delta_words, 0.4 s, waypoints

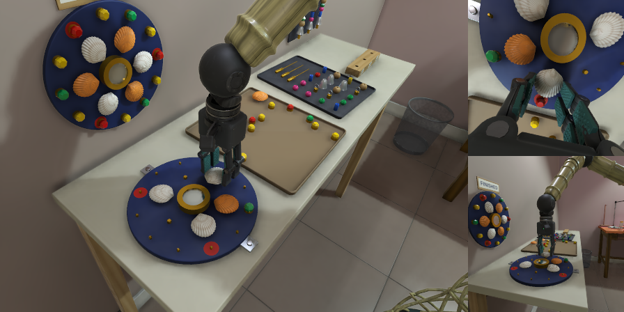R 0 478 467, 0 100 -1, -80 0 60, 45. Base. Camera 523, 4 69 73, 100 -6 0

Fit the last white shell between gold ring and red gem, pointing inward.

R down 3 tipaway 0 close 10 B500500500
